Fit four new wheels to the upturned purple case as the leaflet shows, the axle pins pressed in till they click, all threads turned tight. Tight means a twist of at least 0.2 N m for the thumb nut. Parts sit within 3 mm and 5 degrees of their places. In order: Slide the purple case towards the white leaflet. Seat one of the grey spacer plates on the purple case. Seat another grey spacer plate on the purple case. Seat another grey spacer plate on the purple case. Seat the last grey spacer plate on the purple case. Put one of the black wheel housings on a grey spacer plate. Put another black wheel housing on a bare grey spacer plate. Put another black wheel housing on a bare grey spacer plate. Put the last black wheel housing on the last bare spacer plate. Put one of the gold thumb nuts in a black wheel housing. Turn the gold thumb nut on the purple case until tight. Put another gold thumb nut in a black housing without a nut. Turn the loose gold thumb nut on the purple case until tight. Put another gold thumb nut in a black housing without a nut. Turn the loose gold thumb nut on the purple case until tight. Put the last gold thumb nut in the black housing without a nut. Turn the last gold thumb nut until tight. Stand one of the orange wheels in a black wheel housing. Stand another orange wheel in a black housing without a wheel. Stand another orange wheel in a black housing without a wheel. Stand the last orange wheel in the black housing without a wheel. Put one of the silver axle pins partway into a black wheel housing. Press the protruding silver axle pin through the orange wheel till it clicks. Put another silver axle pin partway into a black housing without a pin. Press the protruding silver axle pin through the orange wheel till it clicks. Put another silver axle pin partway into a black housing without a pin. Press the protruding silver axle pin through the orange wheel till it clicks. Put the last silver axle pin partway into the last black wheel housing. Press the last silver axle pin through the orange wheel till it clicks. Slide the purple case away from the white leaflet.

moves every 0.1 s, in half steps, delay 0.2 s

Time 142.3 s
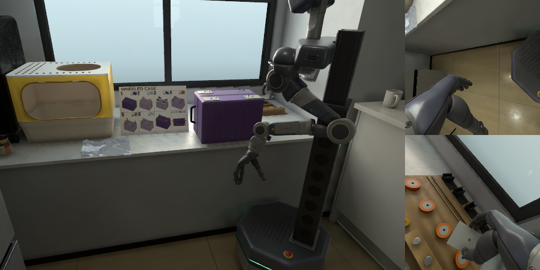C524 R633645771500600500439500579047t516515624i524577625m507578625r490543556l478542551e673582678 L561670512524586455578456457096t515512623i521394624m504394625r487393622l472396602e631595481

R486418476500482500500
R477402461500470500500e527460497 L499500497
R466402443498458499500e524456498
R457412431496448500500
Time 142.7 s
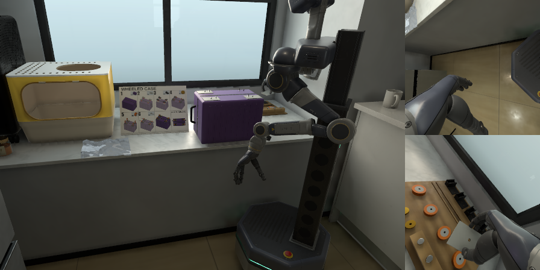C524 R631631768500600500431500573047t516515624i524577625m507578625r490543556l478542551e678576677 L561669512524586455578456457096t515512623i521394624m504394625r487393622l472396602e631595481

R451426425496442500500
R451440422496440500500
R451450422496440500500t500515498i499493500e493482508
R451458422497440498500e489480510
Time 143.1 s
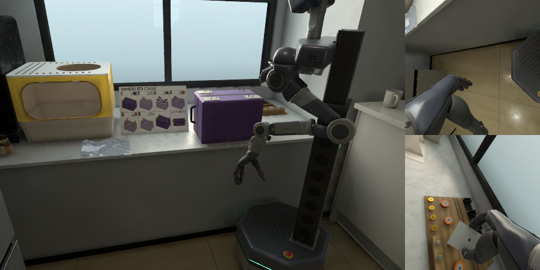C524 R622614753501600499409501541047t516515624i524577625m507578625r490543556l478542551e680571677 L561669512524586455578456457096t515512623i521394624m504394625r487393622l472396602e631595481

R451464422497438498500e484484511
R451468422497440498500e477492515
R450472424497440498500e475490515
R450474424498440499500e471490518
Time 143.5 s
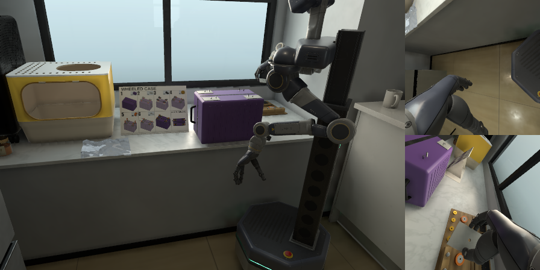C524 R612605736504600498400503497047t515515624i524577626m507578625r490543556l478542551e677567680 L561669512524586455578456457096t515512623i521394624m504394625r487393622l472396602e631595481

R452478423498442499500e467490520
R452480423497442498500e463490520
R452482423498442496500e461488519
R452484423499442497500
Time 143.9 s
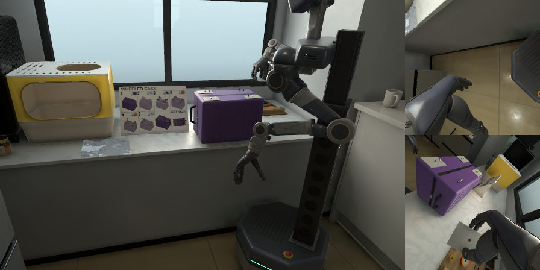C524 R601601720506600500411505454047t515515624i524577626m507578625r490543556l478542551e670565684 L561669512524586455578456457096t515512623i521394624m504394625r487393622l472396602e631595481

R452486423499442497500
R452488423501442498500e449486519
R452490423501442498500e450466517
R455490422501440498500e447456515
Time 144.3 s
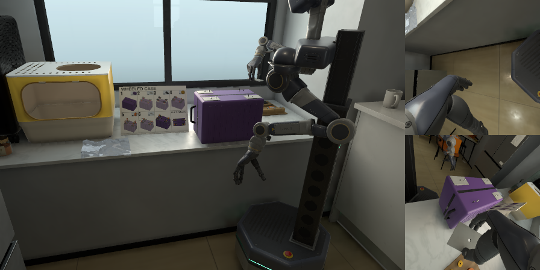C524 R591597704507600502440506420047t515515624i524577626m507578625r490543556l478542551e660563688 L561669512524586455578456457096t515512623i521394624m504394625r487393622l472396602e631595481

R455492422501440498500t502516498e439454513
R453496421501442498500e437454509
R453498421501442498500e424466506
R458500429501446498500e429474502
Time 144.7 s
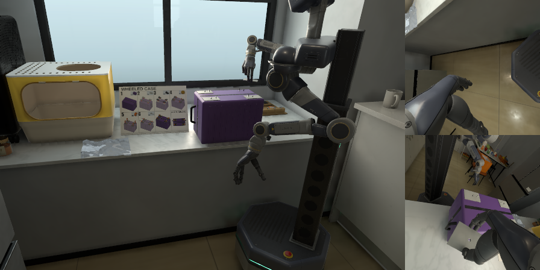C524 R581596688507600507481508402047t515515625i524577626m507578625r490543556l478542551e648553690 L561670512524586455578456457096t515512623i521394624m504394625r487393622l472396602e631595481

R467510441501456498500e438476498
R478518459500470500500e457486498
R490524478500484500500
R498522492
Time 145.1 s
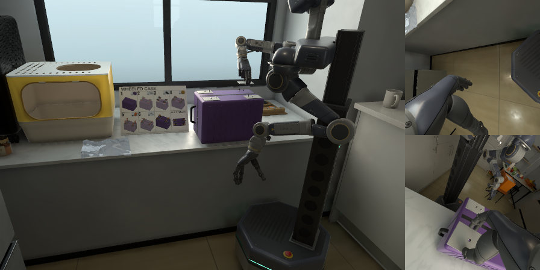C524 R571598673505599510520509403047t516516625i524577626m507578625r490543556l478542551e635548690 L561670512524586455578456457096t515512623i521394624m504394625r487393622l472396602e631595481

R501516498
hold
R501500498
hold
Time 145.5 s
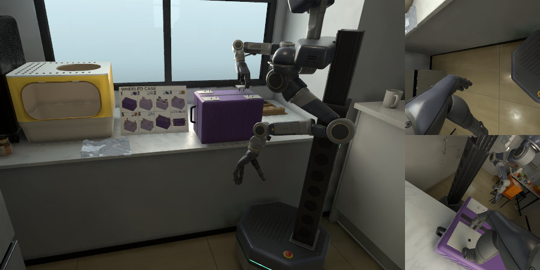C524 R571602672505599510523509403047t516516625i524577626m507578625r490543556l478542551e634550691 L561669512524586455578456457096t515512623i521394624m504394625r487393622l472396602e631595481

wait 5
R503500499
hold
hold
hold
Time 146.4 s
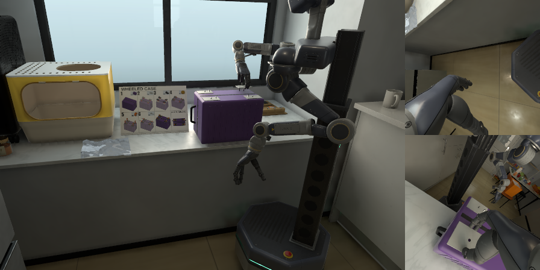C524 R571602673505599510522509403047t516516625i524577626m507578625r490543556l478542551e634550691 L561669512524586455578456457096t515512623i521394624m504394625r487393622l472396602e631595481

R501500498502500501500
R501502498504500500500
R501502498505500499500
R501502498504500500500
hold
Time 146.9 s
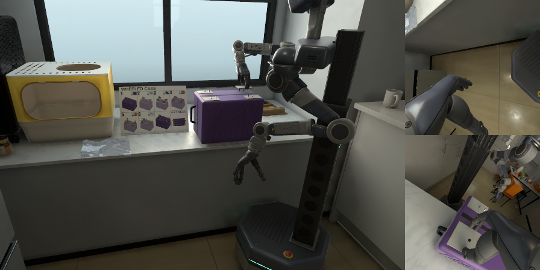C524 R571603673505599513522511403047t516516625i524577626m507578625r490543556l478542551e634550691 L561669512524586455578456457096t515512623i521394624m504394625r487393622l472396602e631595481

Rt503515497i499493499
hold
hold
hold
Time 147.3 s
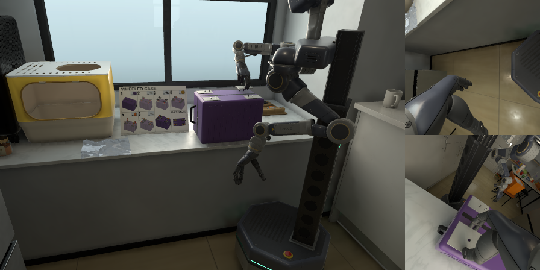C524 R571603673505599514522512403047t517515624i524577626m507578625r490543556l478542551e634550691 L561669512524586455578456457096t515512623i521394624m504394625r487393622l472396602e631595481

R502500497502498497500
R502504497
R501504498
R501502498t500515498
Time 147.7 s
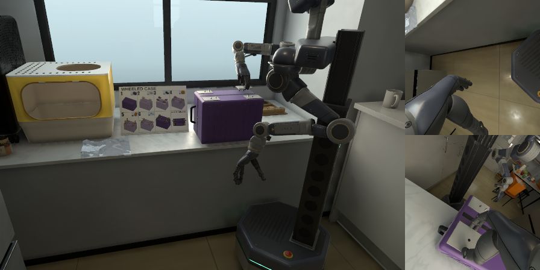C524 R571603673506599514523513404047t517515624i524577626m507578625r490543556l478542551e633550691 L561669512524586455578456457096t515512623i521394624m504394625r487393622l472396602e631595481

R501502498
R501502498
R501502498
R501502498
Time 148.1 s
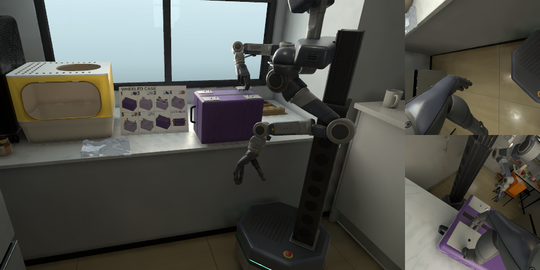C524 R571604673506599515523513404047t516515624i524577626m507578625r490543556l478542551e633550691 L561669512524586455578456457096t515512623i521394624m504394625r487393622l472396602e631595481

R501502498
R501502498
hold
hold
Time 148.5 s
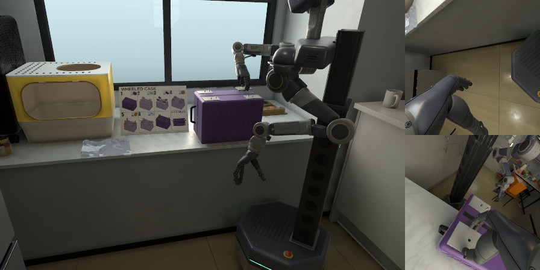C524 R571605673506599515523513404047t516515624i524577626m507578625r490543556l478542551e633551691 L561669512524586455578456457096t515512623i521394624m504394625r487393622l472396602e631595481

hold
R501502498
R501506498
R501510498
R502510497
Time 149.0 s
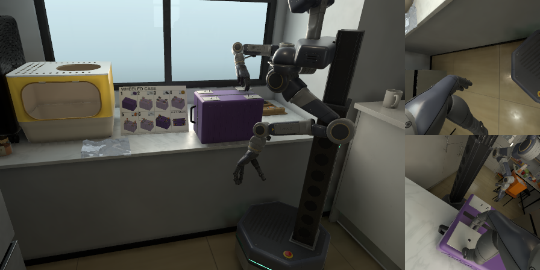C524 R571606673506599515523513404047t516515624i524577626m507578625r490543556l478542551e633551691 L561670512524586455578456457096t515512623i521394624m504394625r487393622l472396602e631595481

R502508497
Re498492499
hold
Rm500496500
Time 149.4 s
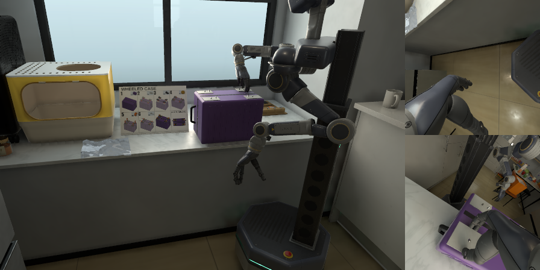C524 R571607672506599514523512404047t516515625i523577625m507577624r490543556l478542551e633551691 L561670512524586455578456457096t515512623i521394624m504394625r487393622l472396602e631595481

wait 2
R502504501501500498500t500508499i500497500m500498500
Rt500499500i500499500m500499500
Rt500498500i500502500m500501500
Rt500497500i500503500m500503500
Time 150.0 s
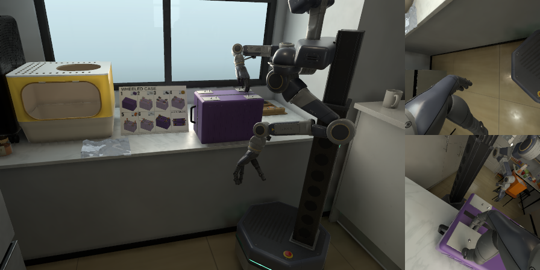C524 R571607672506599514524512404047t516514625i524577626m507577624r490543556l478542551e633551691 L561670512524586455578456457096t515512623i521394624m504394625r487393622l472396602e631595481

R502500501t500496500i500505500m500505500
R501494498502500501500t500493500i500511500m500510501r500499502l500499501
R502484497t500493500i500513500m500513501r500497503l501498505
R502472497i500508500m499509501r500498506l500499503
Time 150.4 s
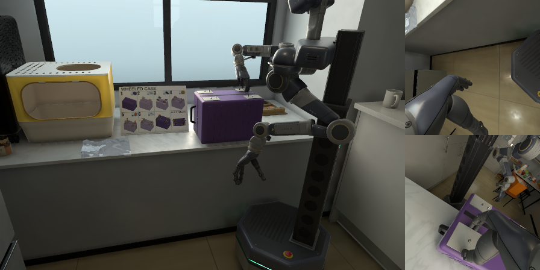C524 R571607673507599514524512404054t516511625i523580625m507580624r490543556l478542551e633551691 L561670512524586455578456457096t515512623i521394624m504394625r487393622l472396602e631595481

R500462496i500502500m499502501r500499504l501498505
R500456496t499500500i500499500l500499504
R500464496m500498500r500500502
R499476497i500499500r500500502l500500502
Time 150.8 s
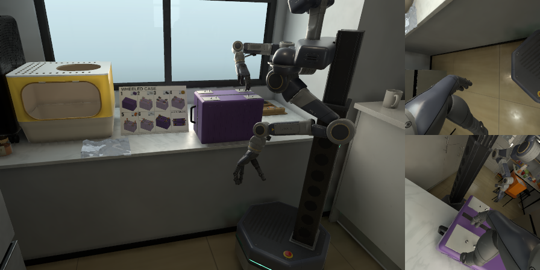C524 R571601672506599515524513404070t516505625i523589625m506590625r490540561l478540556e633548690 L561669512524586455578456457096t515512623i521394624m504394625r487393622l472396602e631595481

R501488498r500500502
R501494498r500500502l501500501
Rr500500502e500496500
Rr500500502
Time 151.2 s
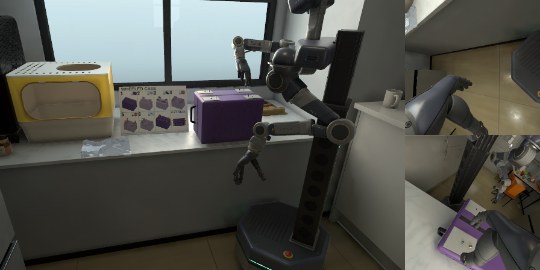C524 R571596672506599515524513404068t515505625i523589625m506588625r490540564l478539559e633547690 L561670512524586455578456457096t515512623i521394624m504394625r487393622l472396602e631595481

hold
hold
hold
R505498491498508499500t500504500i500495500m500495500
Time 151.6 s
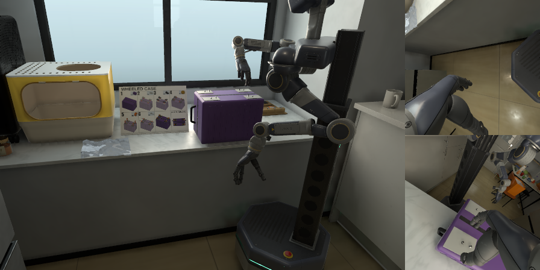C524 R571596672506599515524513404068t515505625i523588625m506588625r490540566l479539559e633546690 L561670512524586455578456457096t515512623i521394624m504394625r487393622l472396602e631595481

R509496485500520496500
R514494473501536491500i500495500m500495500e526488499
R516492465499548490500t500504500i500497500m500497500e532496500
R515492463498556487500
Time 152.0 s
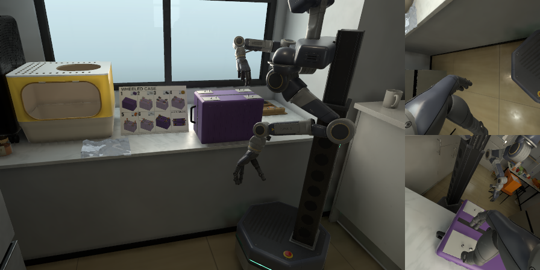C524 R572596669512598513509512401060t515509625i523584625m506583625r490540566l479539559e635545690 L561670512524586455578456457096t515512623i521394624m504394625r487393622l472396602e631595481

R511494462496560486500t500503500i500498500m500498500
R505492464495562488500i500499500m500499500
R501492466493564489500t500504500i500498500m500498500
R497492470493564489500t500500499i501500500m500501500
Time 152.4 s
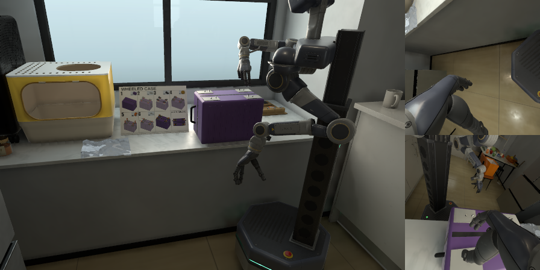C524 R575594660526597501462511408054t515512625i523581625m506581625r490540566l479539559e643545690 L561670512524586455578456457096t515512623i521394624m504394625r487393622l472396602e631595481

R492492474490564489500t500499500m500501500
R487492483489562491500i500501500
R481492489489562491500e535508495
R477492496488564493500
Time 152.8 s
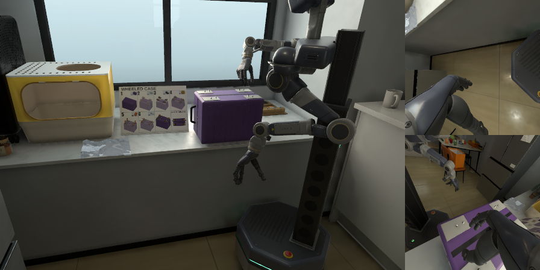C524 R573593655529594483428510431054t515512624i524581625m506581625r490540566l479539559e651545689 L561670512524586455578456457096t515512623i521394624m504394625r487393622l472396602e631595481

R473492503487564495500
R472492512488564497500
R470492519487562499500e530482488
R466492531486564501500e529478487
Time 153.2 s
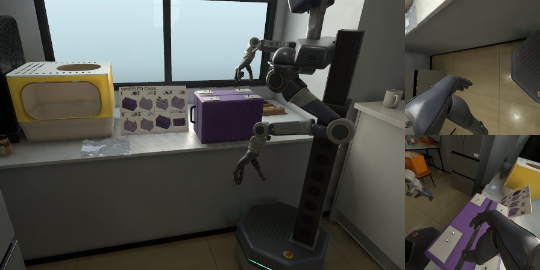C524 R567591655520590462405509471055t515512625i524581625m506582625r490540566l479539559e658545687 L561669512524586455578456457096t515512623i521394624m504394625r487393622l472396602e631595481

R465494540486564501500e527494490
R466492550486564504500e526504492
R470492559487564506500e525492489
R474494568487564506500e525492489
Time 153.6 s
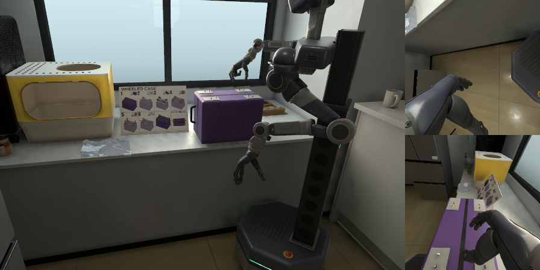C524 R558589663497585448402508518055t515512625i524581625m506582625r490540566l479539559e664543685 L561669512524586455578456457096t515512623i521394624m504394625r487393622l472396602e631595481

R477494575489562507500e519494491
R480492581490562508500e516500493
R484492586492560509500e512502495
R493494586493556512500e510498494
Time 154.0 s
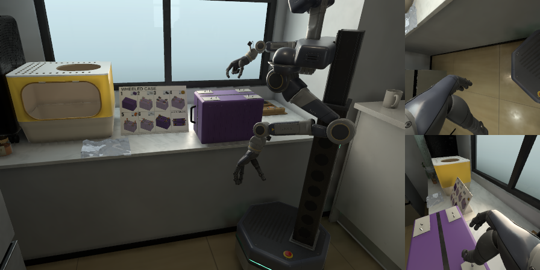C524 R552588680467579449421506560055t515512625i524581625m506582625r490540566l479539559e668542683 L561669512524586455578456457096t515512623i521394624m504394625r487393622l472396602e631595481

R500494583494552510500e510496494
R504494579495548509500e505494496
R505494577497544510500e503502499
R511494576499544509500e501496498
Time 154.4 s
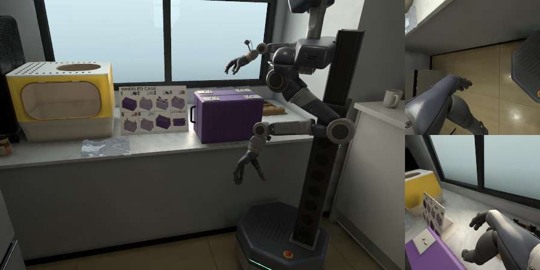C524 R550587699444574462449505586055t515512625i524581625m506582625r490540566l479539559e670542682 L561670512524586455578456457096t515512623i521394624m504394625r487393622l472396602e631595481

R515496576499544509500e499488497
R521494575499542509500e499490497
R522494576498542511500e500500500
R532494584500546512500
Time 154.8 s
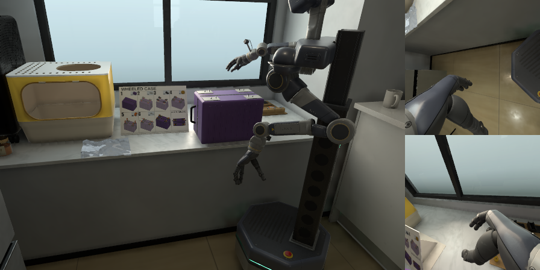C524 R552586717430569482479504598055t515512625i524581625m506582625r490540566l479539559e670541682 L561669512524586455578456457096t515512623i521394624m504394625r487393622l472396602e631595481

R541494592501550510500
R553492603503556511500e500534507
R562494607505562512500e495534509
R572494605506564513500e492536509
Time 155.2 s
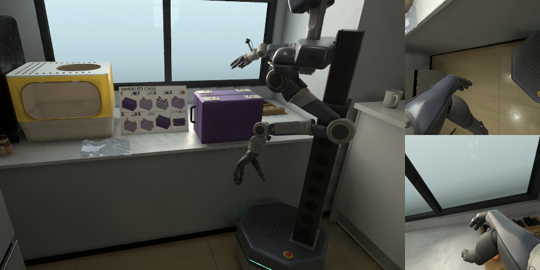C524 R561584738423563510515503599055t515512625i524581625m506582625r490540566l479539559e670546683 L561669512524586455578456457096t515512623i521394624m504394625r487393622l472396602e631595481

R578492600508564514500e490530508
R584492589510562511500e489522507
R588494582511562509500e483518509
R593494574511562509500e477528512
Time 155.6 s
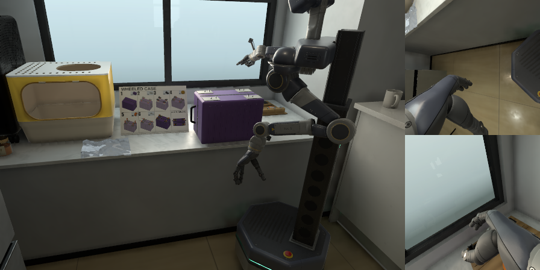C524 R578583762431554548558501581055t515512625i524581625m506582625r490540566l479539559e669552685 L561670512524586455578456457096t515512623i521394624m504394625r487393622l472396602e631595481

R595494563512560507500e477546512
R594494553511558504500e473560510
R588494543511556504500e467564508
R568496526510542503500e470542508
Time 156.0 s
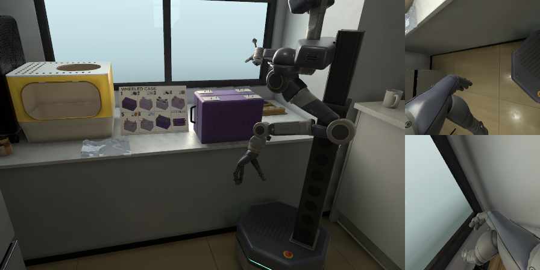C524 R600581778457546578588500548055t515512625i524581625m506582625r490540566l479539559e664561687 L561670512524586455578456457096t515512623i521394624m504394625r487393622l472396602e631595481

R541500513506528501500
R521498503
R505496499500504500500
hold
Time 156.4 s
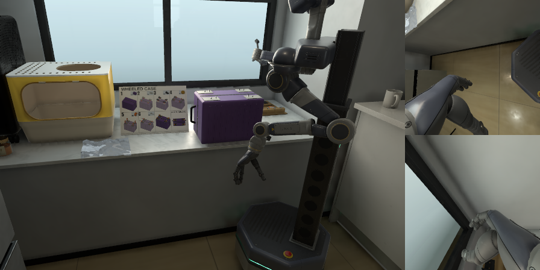C524 R611581783475541588596499528055t515512625i524581625m506582625r490540566l479539559e660567687 L561669512524586455578456457096t515512623i521394624m504394625r487393622l472396602e631595481

hold
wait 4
R500500496 L501502498
R500506496e500508500 L501508498e500508500
R500514496e500516500 L501518498e500518500
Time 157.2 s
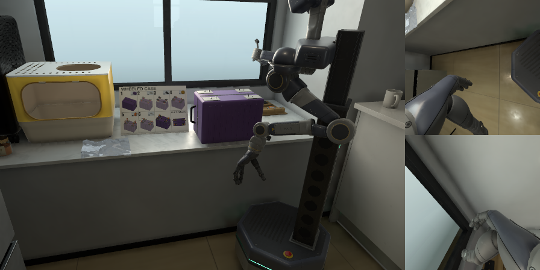C524 R611581783476541588596499527055t515512625i524581625m506582625r490540566l479539559e660567688 L561669512524586455578456457096t515512623i521394624m504394625r487393622l472396602e631595481

R499522497e500526500 L499526497e500528500
R501530498e500534500 L499532497e500534500
R501538498e500542500 L501540498e500540500
R501546498e500546500 L500548500e499546502
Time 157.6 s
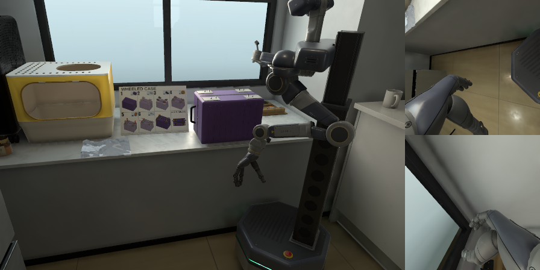C524 R611585783475541588596499527055t515512625i524581625m506582625r490540566l479539559e660572688 L561674512524586455578456457096t515512623i521394624m504394625r487393622l472396602e631600481

R499552497e498550499 L501556498e499548502
R500548496e500548500 L501552498e499546502
R500542496e500544500 L499544497e500544500
R502540497e500544500 L499542497e500544500
